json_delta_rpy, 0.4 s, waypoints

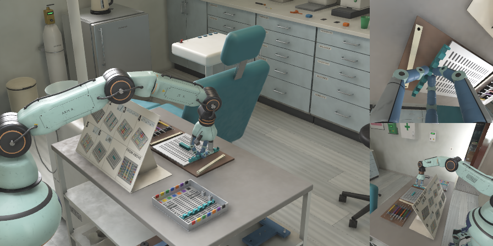R 635 -182 51, 0 21 -98, 2 98 21, 9, tips 0 -14 146, 9 7 145, -10 7 145. Base. Camera -466 -1467 1015, 56 70 -44, 77 -63 -3

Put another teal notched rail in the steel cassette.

{"arm": {"position": {"x": -25.2, "y": -56.3, "z": 38.7}, "rotation": {"roll": -19.0, "pitch": -18.0, "yaw": 1.5}, "grip": 0.00, "thumb": {"thumb_x": 0.0, "thumb_y": 7.8, "thumb_z": -3.7}, "index": {"index_x": -5.0, "index_y": -7.0, "index_z": -4.0}, "middle": {"middle_x": 5.0, "middle_y": -6.0, "middle_z": -4.0}}, "base": {"forward": 0.0, "left": 0.2, "turn_left": 0.0}}
